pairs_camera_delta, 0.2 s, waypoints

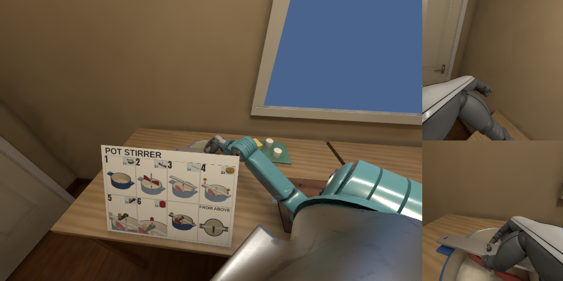R -26 48 665, -70 49 51, 10 -64 76, 15, tips 15 27 124, 15 68 125, 7 45 63. L -431 -92 156, 56 -11 82, 77 44 -46, 96, tips 15 12 123, 21 -106 124, 4 -106 125. Base. Head -40 40. Camera 553, 0 -76 -64

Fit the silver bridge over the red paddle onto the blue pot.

R: position x=+1 y=+5 z=+4 grip=-15 thumb thumb_x=+2 thumb_y=+14 thumb_z=-4 index index_x=+2 index_y=-14 index_z=-4 middle middle_x=+0 middle_y=+0 middle_z=+1 | L: position x=+0 y=+0 z=+0
